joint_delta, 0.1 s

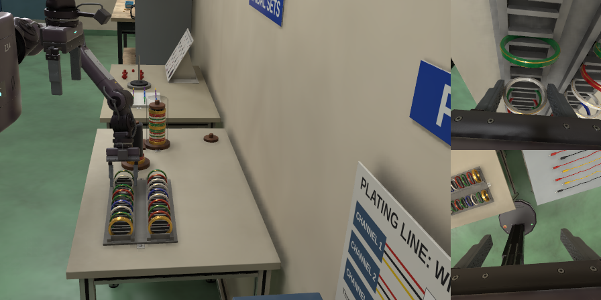R joints -15 147 60 118 -81 60 162, 348 -141 548, 0 0 -100, 0 -100 0, 110. L joints 44 84 -90 99 -36 11 22, 334 369 51, 9 -40 -91, 98 21 1, 68. Torso joints 921. Base. Camera 736 -1193 858, -4 92 -39, 100 6 5

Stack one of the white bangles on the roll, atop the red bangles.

R501499500501500500500500 L521542521573460443491492 B500500500
